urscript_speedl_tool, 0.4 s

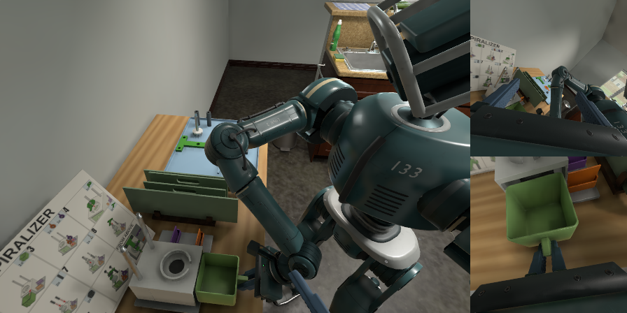R 30 669 251, -61 79 7, 10 -1 99, 11. L 22 292 74, -40 10 91, 82 -42 40, 110. Base. Camera 715, 1 66 75, 100 -1 0

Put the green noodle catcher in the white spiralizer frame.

speedl(in_tool([0.020, 0.001, 0.015, 0.00, 0.00, 0.00]), a=5) # right
rq_move(254) # right
speedl(in_tool([0.000, 0.000, 0.000, 0.00, 0.00, 0.00]), a=5) # left
rq_move(0) # left
set_base([0.000, 0.000, 0.000])
